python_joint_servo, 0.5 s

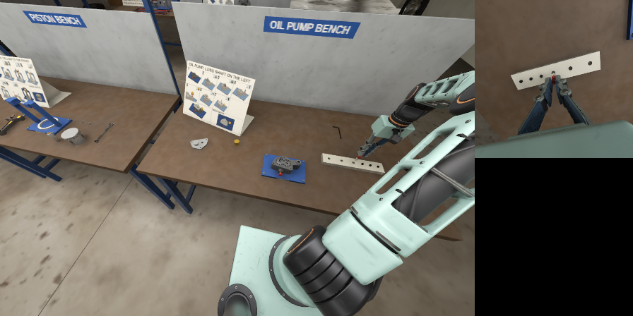R joints 40 47 14 77 -12 57 -24, 539 -312 105, 1 0 -100, 0 100 0, 10. Torso joints 396. Base. Camera -9 151 671, 56 13 -82, 22 -98 0
arm.servo_j([0.704, 0.815, 0.250, 1.344, -0.215, 1.002, -0.410])
arm.gripper.move(0.010)
torso.move(0.396)
base.move(0.000, 0.000, 0.000)

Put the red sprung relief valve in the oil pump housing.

arm.servo_j([0.644, 0.555, 0.305, 1.595, -0.193, 1.023, -0.276])
arm.gripper.move(0.000)
